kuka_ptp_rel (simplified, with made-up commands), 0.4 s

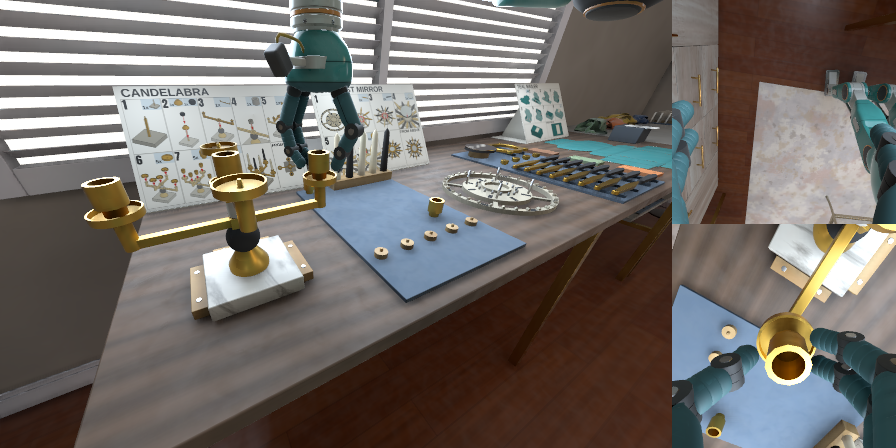R joints 77 61 -52 98 85 -97 23, 496 -234 178, 0 1 -100, 88 48 0, 38, tips 0 -28 145, 12 27 147, -12 27 147. L joints 88 137 -54 120 -55 102 -77, 221 468 396, 0 0 -100, 0 -100 0, 126, tips 0 75 145, 12 -74 147, -12 -74 147. Torso joints 464. Base. Head -34 30. Camera 182 -50 276, 72 -48 -50, -56 -83 0

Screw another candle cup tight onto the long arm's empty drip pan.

R: PTP_REL {A1 0.97, A2 0.38, A3 -1.82, A4 -0.56, A5 0.68, A6 1.03, A7 -47.97}
R: GRIP(37.8)
L: PTP_REL {A1 -0.12, A2 -0.17, A3 -0.12, A4 0.05, A5 -0.10, A6 -0.10, A7 0.09}
